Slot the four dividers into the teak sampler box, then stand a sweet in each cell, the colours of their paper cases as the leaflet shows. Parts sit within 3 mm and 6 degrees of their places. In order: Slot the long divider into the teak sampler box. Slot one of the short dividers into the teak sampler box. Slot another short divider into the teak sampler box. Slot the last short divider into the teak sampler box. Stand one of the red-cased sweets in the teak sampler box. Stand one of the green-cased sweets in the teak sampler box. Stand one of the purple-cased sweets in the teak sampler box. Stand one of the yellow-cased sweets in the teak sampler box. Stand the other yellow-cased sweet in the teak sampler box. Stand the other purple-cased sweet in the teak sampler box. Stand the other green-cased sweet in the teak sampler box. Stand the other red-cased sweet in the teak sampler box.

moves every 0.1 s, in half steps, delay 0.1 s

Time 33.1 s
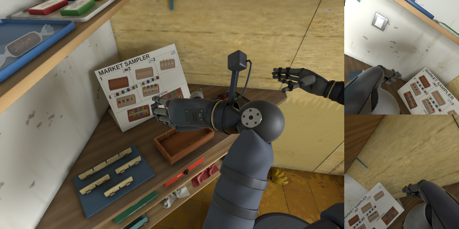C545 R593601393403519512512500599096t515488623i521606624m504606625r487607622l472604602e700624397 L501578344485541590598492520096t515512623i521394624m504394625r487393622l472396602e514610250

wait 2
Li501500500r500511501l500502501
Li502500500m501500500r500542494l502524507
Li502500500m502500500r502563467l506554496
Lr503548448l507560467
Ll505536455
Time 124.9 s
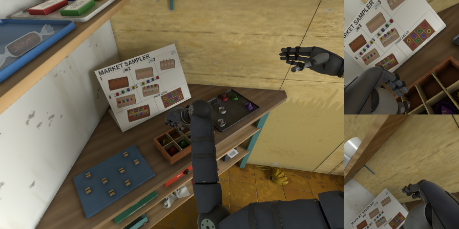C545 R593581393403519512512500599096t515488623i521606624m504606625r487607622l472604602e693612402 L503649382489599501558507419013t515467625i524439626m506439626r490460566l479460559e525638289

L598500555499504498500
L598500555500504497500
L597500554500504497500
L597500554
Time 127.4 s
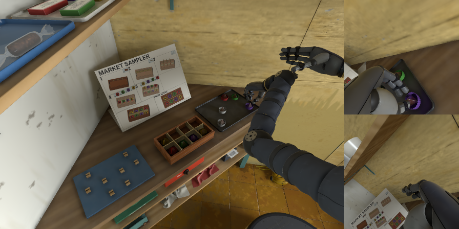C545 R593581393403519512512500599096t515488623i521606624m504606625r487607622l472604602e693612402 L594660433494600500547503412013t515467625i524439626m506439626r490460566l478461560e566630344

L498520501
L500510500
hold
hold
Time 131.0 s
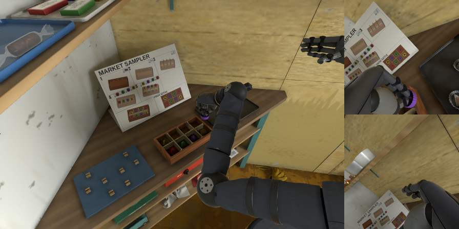C545 R601569383403519512512500599096t515488623i521606624m504606625r487607622l472604602e688602405 L529646397488599502557508418000t515459624i524448626m506446626r490459561l479460555e524630307

L401502448502496503500
L406506447501494502500i499503499
L412512452501494502500
L427518461500496503500
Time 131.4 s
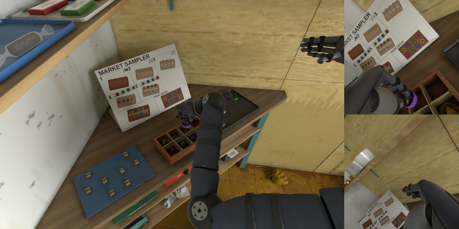C545 R601569383403519512512500599096t515488623i521606624m504606625r487607622l472604602e688602405 L508647386486599502559510420000t515459624i524448626m506447625r490459561l478460555e517626291

L447522470500498503500
L471514485501498502500
L491506495
hold
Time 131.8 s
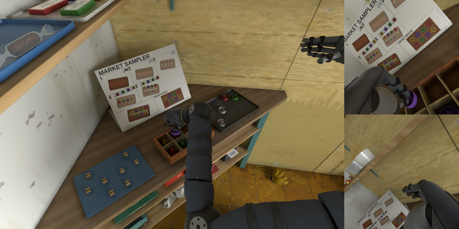C545 R601569383403519512512500599096t515488623i521606624m504606625r487607622l472604602e688602405 L498651381485599503561511421000t515459624i524448626m506447625r490459561l478460555e515625282

hold
hold
hold
L502512499504502499500
L503526498507502499500
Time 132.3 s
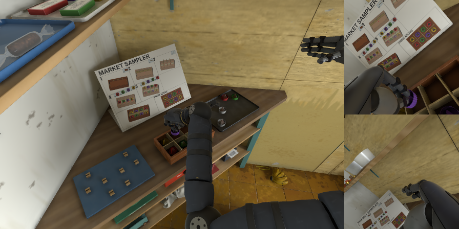C545 R601569383403519512512500599096t515488623i521606624m504606625r487607622l472604602e688602405 L498651381485599503561511421000t515459624i524448626m506447625r490459561l478460555e515625282

L502530496
L500528497
L500528500
L500524500
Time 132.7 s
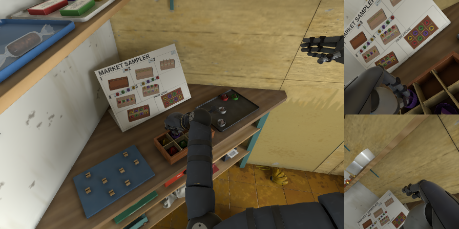C545 R601569383403519512512500599096t515488623i521606624m504606625r487607622l472604602e688602405 L498656381485599506560514421000t515459624i524448626m506447625r490459561l478460555e516627279

L500512500
hold
hold
L502500499500502500500t499496499m500501500
